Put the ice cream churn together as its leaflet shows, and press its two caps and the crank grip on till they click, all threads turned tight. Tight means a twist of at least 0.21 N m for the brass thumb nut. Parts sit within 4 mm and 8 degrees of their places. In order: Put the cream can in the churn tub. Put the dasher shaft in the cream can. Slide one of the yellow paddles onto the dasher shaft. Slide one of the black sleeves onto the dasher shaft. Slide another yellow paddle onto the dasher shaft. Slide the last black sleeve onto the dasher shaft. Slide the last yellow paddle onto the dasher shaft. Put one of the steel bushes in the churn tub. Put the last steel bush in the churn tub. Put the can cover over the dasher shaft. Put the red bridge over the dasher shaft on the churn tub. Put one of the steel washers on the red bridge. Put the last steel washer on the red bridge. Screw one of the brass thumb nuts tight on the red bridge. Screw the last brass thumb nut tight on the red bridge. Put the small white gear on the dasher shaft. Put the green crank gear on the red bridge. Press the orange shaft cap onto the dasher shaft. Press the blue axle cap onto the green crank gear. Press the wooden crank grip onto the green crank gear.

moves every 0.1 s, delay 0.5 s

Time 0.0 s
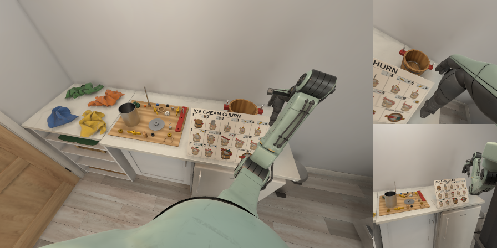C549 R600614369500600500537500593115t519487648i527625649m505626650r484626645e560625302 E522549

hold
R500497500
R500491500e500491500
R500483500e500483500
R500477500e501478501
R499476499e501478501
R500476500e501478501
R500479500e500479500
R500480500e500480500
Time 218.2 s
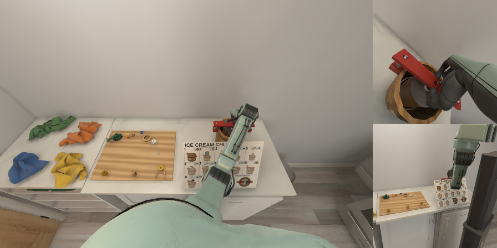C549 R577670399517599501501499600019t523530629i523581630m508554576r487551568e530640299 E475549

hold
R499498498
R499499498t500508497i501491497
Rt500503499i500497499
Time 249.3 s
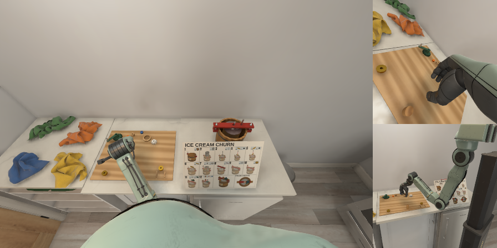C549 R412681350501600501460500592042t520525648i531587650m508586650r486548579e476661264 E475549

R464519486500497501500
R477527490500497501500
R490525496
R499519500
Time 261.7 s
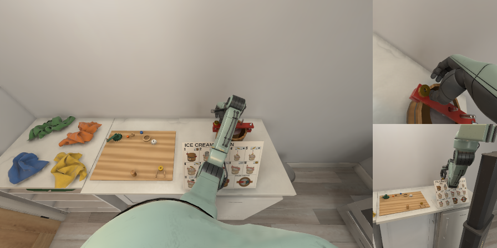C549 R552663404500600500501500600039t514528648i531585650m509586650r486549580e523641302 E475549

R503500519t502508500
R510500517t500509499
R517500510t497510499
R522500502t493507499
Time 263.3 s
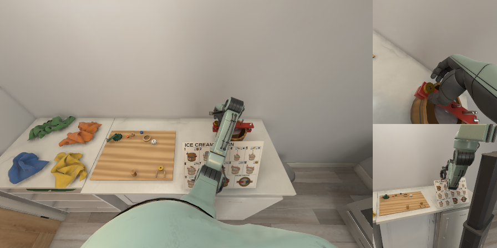C549 R548664403500600501500499600046t515521649i531585650m509586650r486549580e521642301 E475549

R518500511t497511499
R522500503
R521500493t492502500
R518500484t492497500
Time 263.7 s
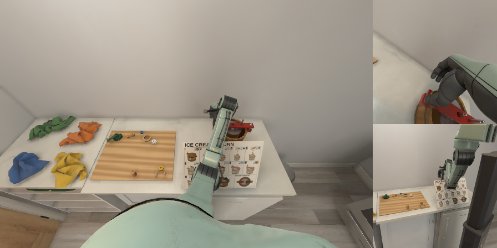C548 R544664409500600500500500600050t522517649i531585650m509586650r486549580e520639305 E475549

R509501479t493492501
R498502479t496489501
R488502483t499488502
R482501490t502490501
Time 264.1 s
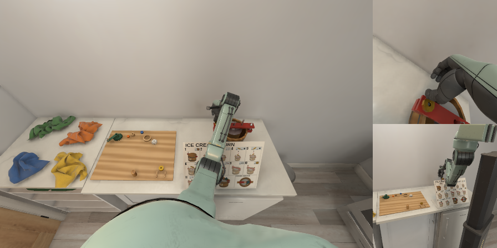C549 R550664412500600500501500600034t525533648i531585650m509586650r486549580e524636306 E475549

R480500499t505494501
R482500506t507498501
R487500513t507502500
R494500518t504505500
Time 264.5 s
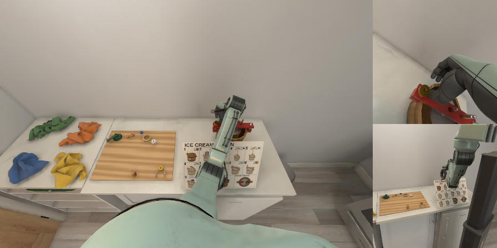C549 R552664404500600500501500600038t514529648i531585650m509586650r486549580e523641302 E475549

R502500519t502508499
R510500517t500510499
R518500510t497510499
R522500502t494507499
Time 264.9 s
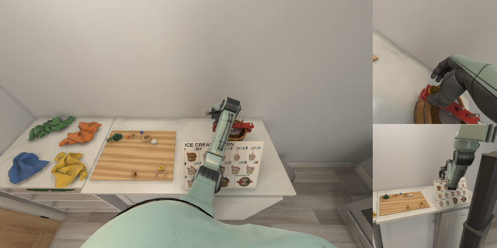C549 R545664405500600500500500600049t518517649i531585650m509586650r486549580e520641302 E475549

R521501492t491502500
R518501484t491497500
R509501479t492492501
R498501479t496489502
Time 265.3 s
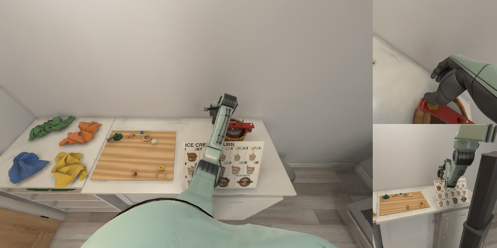C549 R546664412500600500501500600043t527524649i531585650m509586650r486549580e522637307 E475549

R488502483t500489502
R483501488t502493501
R488499489t504496501
R496498489t504499500
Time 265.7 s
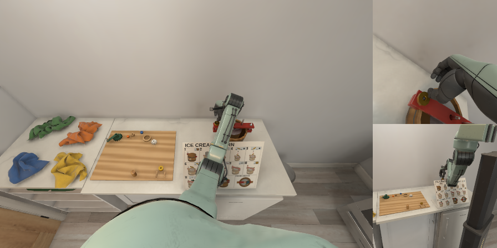C549 R553664408500600500501500600032t518534647i531585650m509586650r486549580e524638304 E475549

R501499492t503503500
Rt502505500
hold
hold
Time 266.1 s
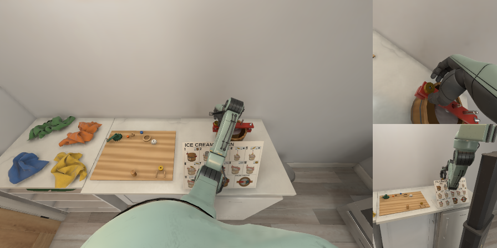C549 R549664402500600501500499600045t516522649i531585650m509586650r486549580e522643300 E475549

hold
hold
R500501505
R499502510
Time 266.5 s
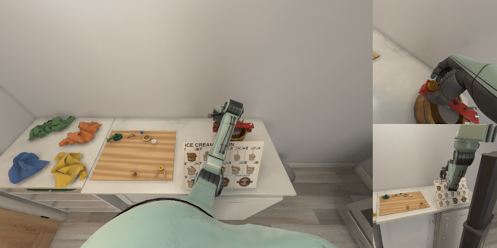C549 R549664399500600500500500600042t519525649i531585650m509586650r486549580e521644298 E475549

R493501511
R487500511
R487500513t502505499
R491500516t502508499
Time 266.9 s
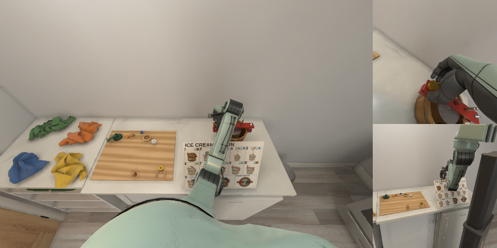C549 R549664400500600500500500600041t519526649i531585650m509586650r486549580e522643299 E475549

R498501518t501510498
R506500518t499510498
R513500514t497509498
R517499508
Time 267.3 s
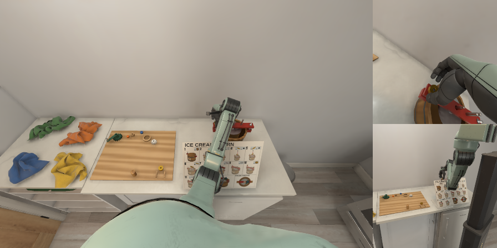C548 R545664404500600500500500600047t518520650i531585650m509586650r486549580e520642302 E475549

R518500500t495501500
R517500494t495498501
R513500488t497496501
R509501484t498494502
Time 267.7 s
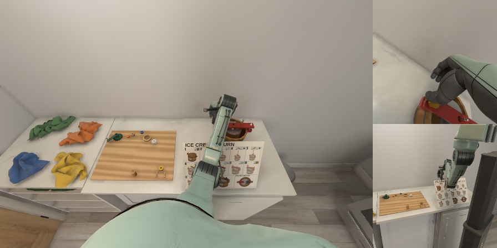C549 R545664411500600500501500600038t523529648i531585650m509586650r486549580e522637306 E475549

R508501485t500493501
R507500487500499500500t501492501
R501499489500493500500t502496501
R493499489500487500500t502499500
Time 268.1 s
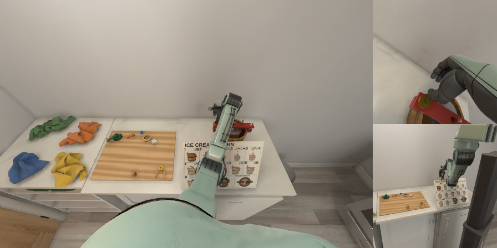C549 R552664411500600500501500600032t518534647i531585650m509586650r486549580e524637306 E475549

R485499488500484500500
R481499487499483500500t501501500
R487498492499483500500
R495499497499483501500
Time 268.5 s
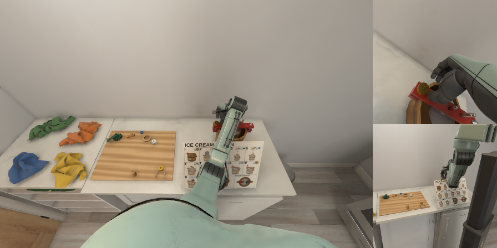C549 R555664405500600500498500600040t517526649i531585650m509586650r486549580e526639302 E475549

R500500500500484501500
R501500501500484501500
R501499501500484500500
R500499500500484500500
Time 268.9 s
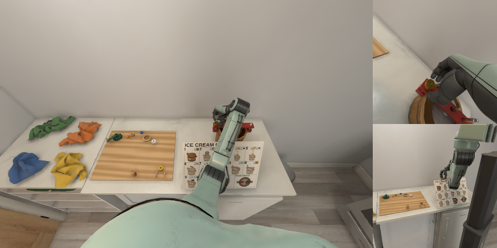C549 R549664399501600500474500597040t519526649i531585650m509586650r486549580e526640301 E475549

R499500499499483500500
R500500500499483500500
R500500500500484501500
R500500500500485501500
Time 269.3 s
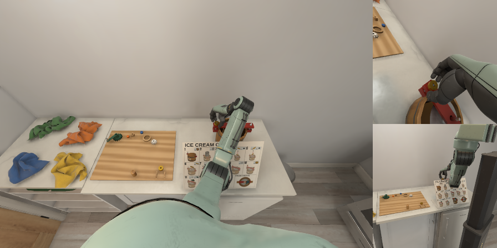C549 R549664399500600500451500587040t519527649i531585650m509586650r486549580e530635304 E475549

R500499500500491500500
hold
hold
R500500500500500500500
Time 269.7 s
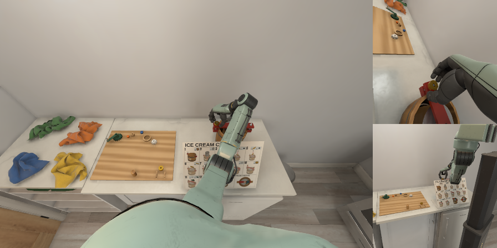C549 R549664399500600500430500572040t519527649i531585650m509586650r486549580e534629309 E475549

hold
R500500500
Rt500502500i499498500m500498500
Rt500505500i499495500m500495500
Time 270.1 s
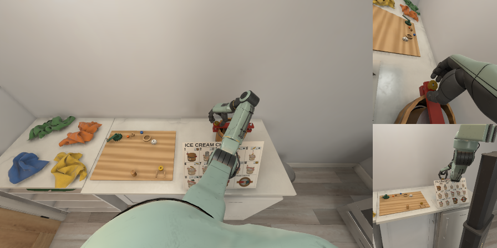C549 R549664399500600500423500563040t519527649i531585650m509586650r486549580e535626311 E475549

R500501500t500505500i500495500m500495500
Rt500505500i500495500m500495500
Rt500505500i500495500m500495500
Rt500500499i500495500m500495500
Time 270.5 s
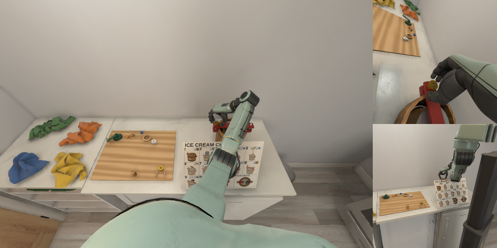C549 R549664399500600500423500563040t519527649i531585650m509586650r486549580e535626311 E475549

Rt500499500i500495500m500495500
Rt500506499i500498499m499498499
R500500499t501518496i499494498m499494497r500500497
Rt502527492i498490497m499491496r500500496
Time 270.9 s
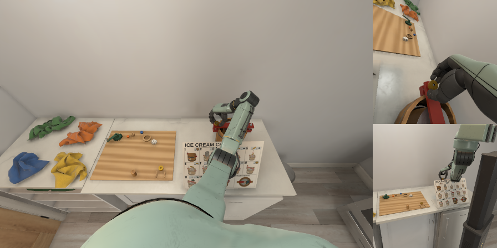C549 R549664399500600500423500563028t520532649i531579650m509580650r486549580e535626311 E475549

Rt503528491i498488496m500489495
Ri498487496m500487495r500500497
Rr500500497
Rr500500497
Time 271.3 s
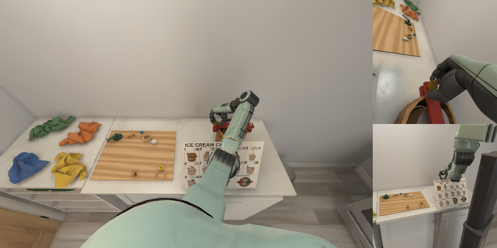C549 R549664399500600500423500563025t520533649i531576650m508576650r486549580e535626311 E475549

Rr500501497
R499499500500502500500
R499499500500507500500r500501497
R499499500500513500500
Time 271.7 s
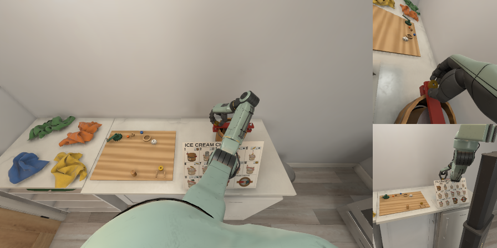C549 R549664399500600500423500563022t520535649i531576650m508576650r486549575e535626311 E475549

R499499500500518500500r500501497
R499499500500520500500
R499499500500521500500
R499499500500522500500
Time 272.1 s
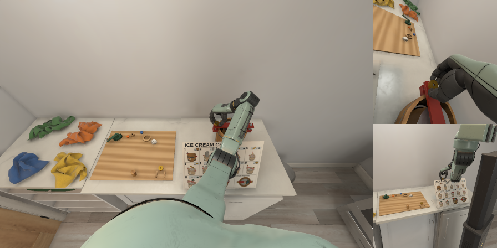C549 R549664399500600500424500565022t520535649i531576650m508576650r486550571e534628310 E475549

R499499500500522499500
R499499500500521499500
R500499500500521500500
R500499500500521500500
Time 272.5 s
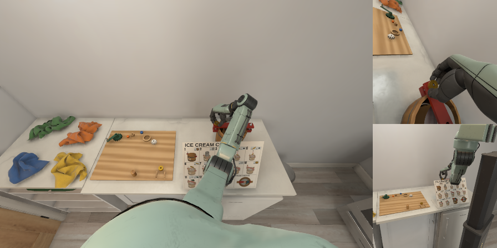C549 R549664399500600500445500583022t519535649i531576650m509576650r486551568e530635305 E475549

R499499500500522499500
R499499500500522499500
R499499500500521500500
R499499500500521500500
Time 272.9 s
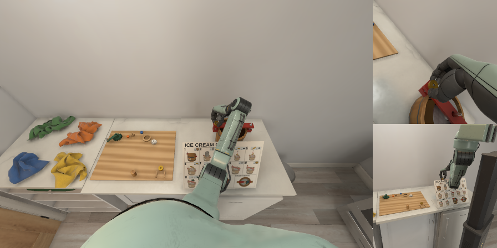C549 R549664399500600500475500597022t519535649i531576650m509576650r486551568e525641300 E475549

R499499500500522499500
R500499500500522499500
R499499500500521499500
R499499500500521500500
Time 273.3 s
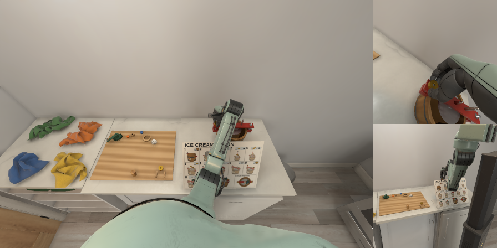C549 R549664399500600500508500600022t519535649i531576650m509576650r486551568e520645298 E475549

R500499500500522500500
R500499500499522499500
R499499500499521499500
R499499500500521500500
